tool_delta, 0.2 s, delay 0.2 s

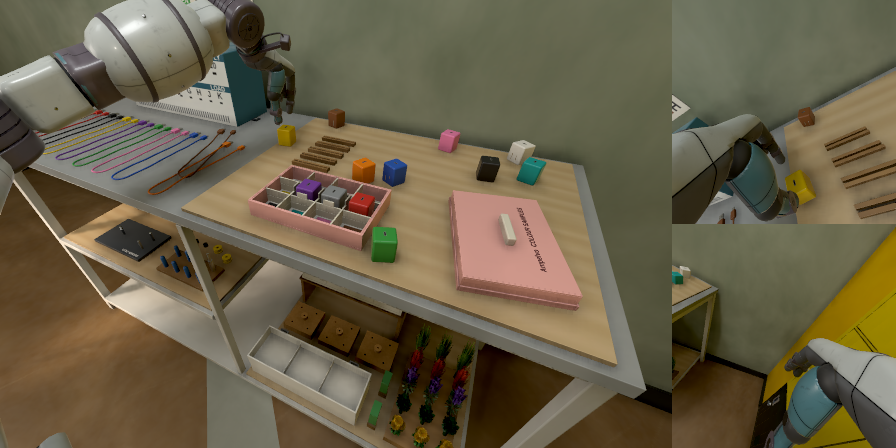R 704 130 -84, 0 100 0, 64 0 77, 119, tips 21 -14 152, 30 130 154, 6 130 155. L -138 280 817, 0 100 3, -28 3 -96, 31, tips 21 -23 153, 22 -93 155, 9 -54 93. Base. Head 40 39. Camera 378, 0 63 78, 100 0 0

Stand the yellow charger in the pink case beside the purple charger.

R500500500 L500500519501501503499t500499500i500501500m500500499 E499500
